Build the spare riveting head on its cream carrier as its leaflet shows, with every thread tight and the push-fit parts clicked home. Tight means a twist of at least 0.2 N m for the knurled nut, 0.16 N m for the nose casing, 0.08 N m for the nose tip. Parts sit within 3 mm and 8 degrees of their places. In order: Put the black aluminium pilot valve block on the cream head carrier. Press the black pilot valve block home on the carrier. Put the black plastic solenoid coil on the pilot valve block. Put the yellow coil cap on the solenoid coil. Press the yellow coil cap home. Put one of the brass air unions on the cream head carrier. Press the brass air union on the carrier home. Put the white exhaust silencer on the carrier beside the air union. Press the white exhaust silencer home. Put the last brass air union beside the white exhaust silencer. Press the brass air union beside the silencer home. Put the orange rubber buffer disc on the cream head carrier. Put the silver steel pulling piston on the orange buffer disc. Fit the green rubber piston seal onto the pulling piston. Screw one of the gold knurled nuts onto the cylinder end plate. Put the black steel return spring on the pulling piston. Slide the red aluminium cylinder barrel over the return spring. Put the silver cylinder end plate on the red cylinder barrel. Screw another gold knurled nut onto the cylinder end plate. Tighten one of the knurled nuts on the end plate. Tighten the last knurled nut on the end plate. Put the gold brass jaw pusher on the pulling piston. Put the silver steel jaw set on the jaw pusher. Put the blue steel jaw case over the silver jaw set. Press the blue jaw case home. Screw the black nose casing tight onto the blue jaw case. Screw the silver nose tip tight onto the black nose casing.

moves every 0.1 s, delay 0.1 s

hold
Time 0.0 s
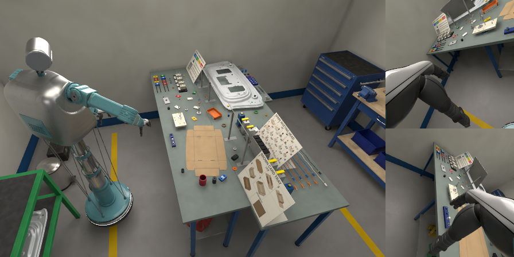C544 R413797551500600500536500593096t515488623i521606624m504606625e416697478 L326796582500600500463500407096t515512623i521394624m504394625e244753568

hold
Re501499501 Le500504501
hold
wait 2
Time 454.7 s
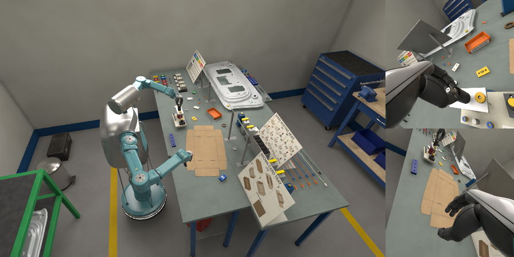C544 R498808480500600500541500591040t515519624i524574625m507574625e435764413 L475821665499600501422500437011t517466624i524441625m506440625e387763672

L500500501499551500500m500507497
L500500501499546499500
L500500501499542499500
L500500502500541499500
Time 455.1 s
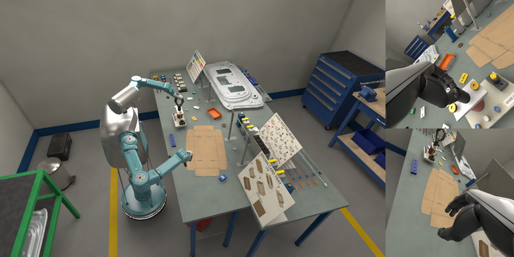C544 R498808481500600500541500591040t515519624i524574625m507574625e435764413 L475821665499600500400499500011t517466624i524441625m506440625e380764673

L500500501500541499500e510500499
L501500501500543500500
L501500501500547500500
L501500501499550500500
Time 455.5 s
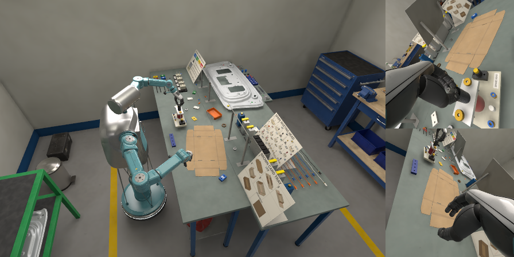C544 R498808480500600500541500591040t515519624i524574625m507574625e435764413 L475821665500600501419499559011t517466624i524441625m506440625e387765672

L501500501499552500500t497487496e551504487
L501500500500553500500
L501500500501554500500
L501500500500546501500
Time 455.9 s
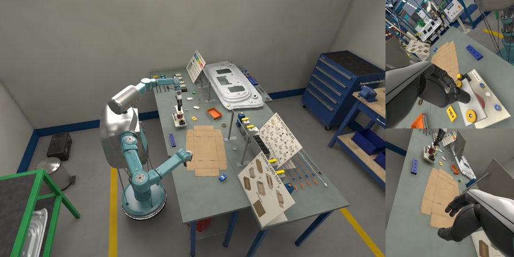C544 R498808481500600500541500591040t515519624i524574625m507574625e435764413 L475821666501600500482500598010t517466624i524441625m506439625e409767665

L501499499500526501500
hold
hold
hold
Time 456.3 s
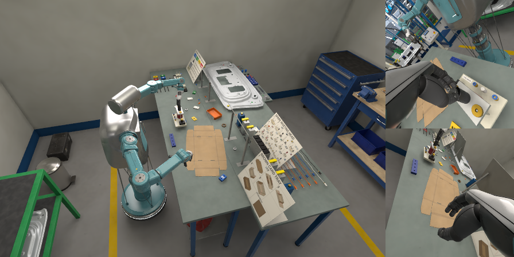C544 R498808481500600500541500591040t515519624i524574625m507574625e435764413 L475821666501600500505500600011t516466624i524441625m506440625e418767659

L501500499t498491497i499503499m500505498
Lt499496499i500501499m500502499
Lt500501500i500499500m500499500
L501500500500497500500i500499500m500499500
L501500500500479500500t500501500i500498500m500498500
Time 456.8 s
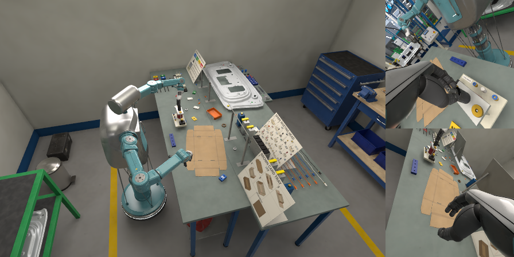C544 R498808481500600500541500591040t515519624i524574625m507574625e435764413 L475821665500600500503500600014t517468624i524440625m507438625e417767660

L500501500500459500500t499501500i500498500m500498500e450497528
L499500500500449500500t499504500i500495500m500496500
L499500500499446500500t499505500i500495500m500496500
L500500500499447499500t499503500
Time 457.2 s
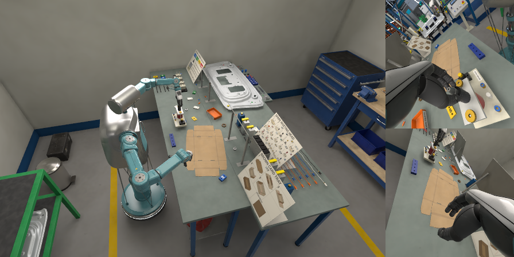C544 R498808481500600500541500591040t515519624i524574625m507574625e435764413 L475821666499600501441499581022t516472624i524435625m507435625e396766670

L500500500500449499500
L500499500500453499500
L499500500499457499500
L499500500499460499500
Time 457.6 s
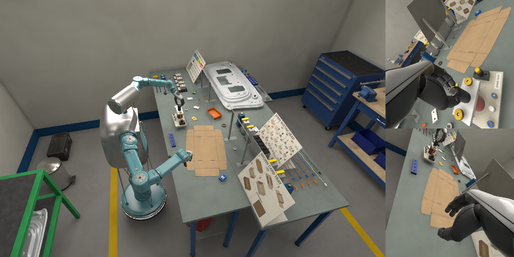C544 R498808481500600500541500591040t515519624i524574625m507574625e435764413 L475821666499600501403499525025t515473624i524433625m507433625e382764673

L500500499500460499500
L501500499500459500500e502497500
L501499500500455500500
L501499501500450499500
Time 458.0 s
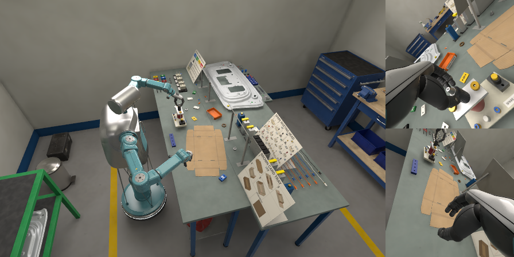C544 R498808481500600500541500591040t515519624i524574625m507574625e435764413 L475821665499600500406499466025t515473624i524433625m507433625e381763673

L501500501500447499500
L501500501500446500500
L500500500500446500500
L500500499501446500500t500499500e547502485
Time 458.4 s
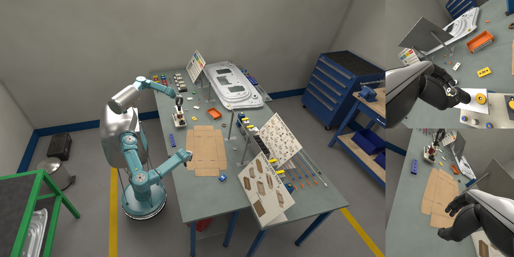C544 R498808481500600500541500591040t515519624i524574625m507574625e435764413 L475821666501600499455500410025t515473624i524433625m507433625e395764670

L500501500501446501500t500494500i500504500m500504500
L500501500500447501500e546502479
L499501499500460501500t500495500i500504500m500504500
L499500499500480501500t500501500i500504500m500504500
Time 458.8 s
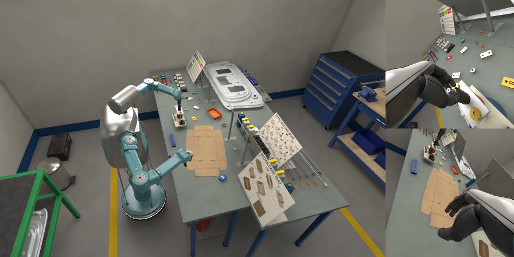C544 R498809480500600500541500591040t515519624i524574625m507574625e435764413 L475821665501600500524500403017t515469625i524437625m507437625e412765663

L499500500t500499499i499500500m500499500
Lt501492498i499501499m500502499
L500500500500514501500t501487496i499503498m499504498
L500500500500534501500t501490497i500503499m499503499
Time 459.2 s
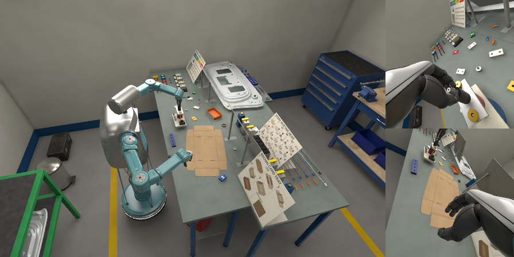C544 R498808480500600500541500591040t515519624i524574625m507574625e435764413 L475821665500600500522500402014t515467624i523438624m506439625e412765663

L500500501500548500500m500503499
L499500502500553499500t500490497i500503499m500504498e455494519
L500500501500554500500t499489496i499503499
L500500501500554500500t499487496i499503499m500505498
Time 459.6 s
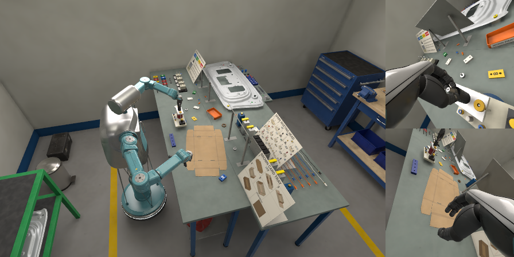C544 R498808480500600500541500591040t515519624i524574625m507574625e435764412 L475821665500600500452500412011t517466624i523440624m506439624e395763670

L500500502499554500500t499487496
L499499502499554500500i500503499
L500500502500551499500t498487496
L500500501500546499500
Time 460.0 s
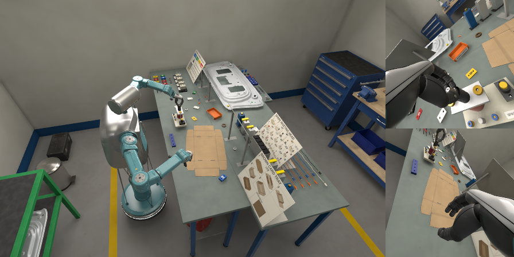C544 R498808481500600500541500591040t515519624i524574625m507574625e435764413 L475821665499600500405499469011t517465624i524440624m506439624e381763673

L500499501500543499500
L501499502499542499500
L501499502499541499500e511500499
L502499501500543499500
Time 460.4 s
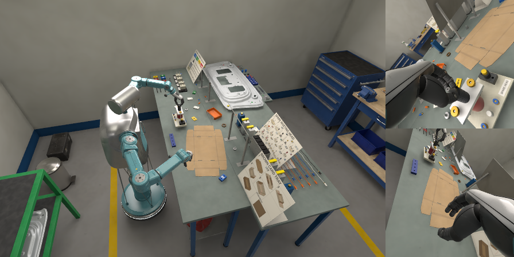C544 R498808480500600500541500591040t515519624i524574625m507574625e435764413 L474821665499600500404499529011t517465624i524440624m506438624e382764673

L502499501500547500500
L502499501499551500500t497489496m500506497
L502499500499553500500
L502499500500553499500e558502481
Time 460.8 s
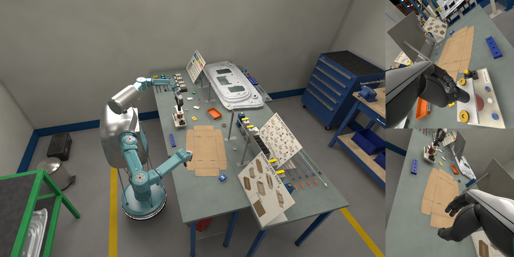C544 R498808481500600500541500591040t515519624i524574625m507574625e435764413 L475821666499600500446499584011t517465624i524440624m506438624e397766670

L502499499500554499500
L502499499500546500500
L501499498500526501500
hold
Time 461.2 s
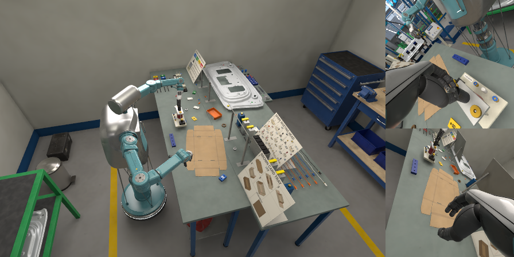C544 R498808481500600500541500591040t515519624i524574625m507574625e435764413 L475821666500600500503500600011t516465624i524440624m507438624e417767660

L501499499500502500500
hold
L501499498t497490497i499502500m500506498
Lt497489496i499503500
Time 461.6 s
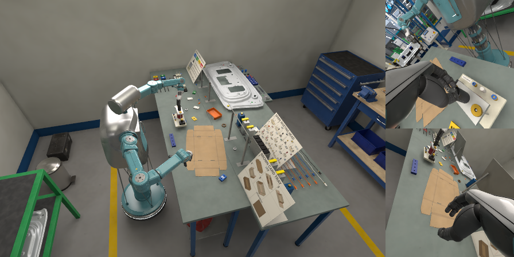C544 R498808481500600500541500591040t515519624i524574625m507574625e435764413 L475821666500600500505500600011t516465624i524440624m507438624e418767659

Lt497488496
Lt498489496
Lt499496498i500501499m500502499
Lt500501500i500499500m500499500
Lt500501500i500498500
